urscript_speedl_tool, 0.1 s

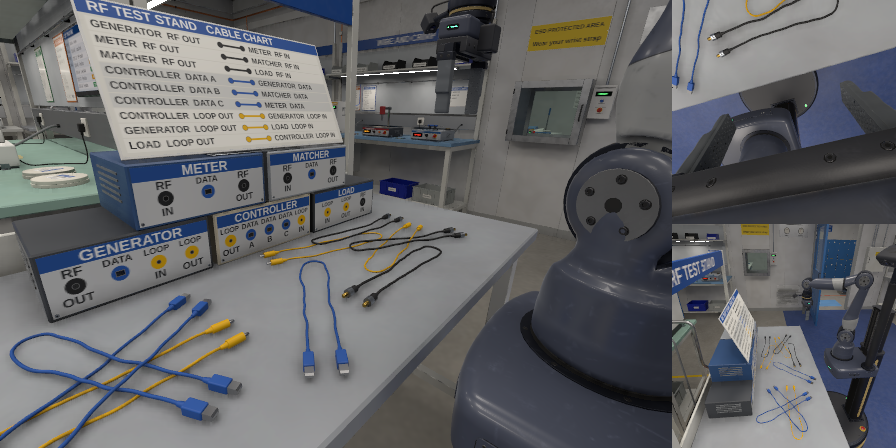R 204 -12 581, 0 100 0, 67 0 74, 110. Base. Camera 319, 1 33 94, 100 -2 0

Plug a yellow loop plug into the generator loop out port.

speedl(in_tool([0.004, -0.003, 0.107, 0.00, 0.00, 0.00]), a=5)
rq_move(0)
set_base([0.000, 0.000, 0.00])
